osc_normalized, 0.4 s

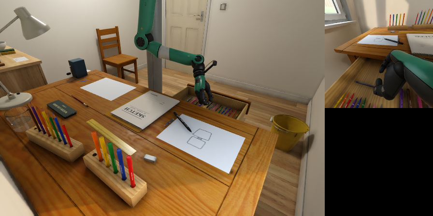R 404 265 83, 38 43 -82, 74 -67 0, 10, tips 24 36 133, 26 80 135, 8 54 92. Camera 1203 -103 580, -84 10 -53, 12 99 0

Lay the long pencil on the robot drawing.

[0.126, 0.160, -0.206, 0.003, -0.001, -0.028, 0.87, -0.004, -0.019, 0.003, -0.004, 0.006, 0.010, 0.000, 0.004, 0.010]
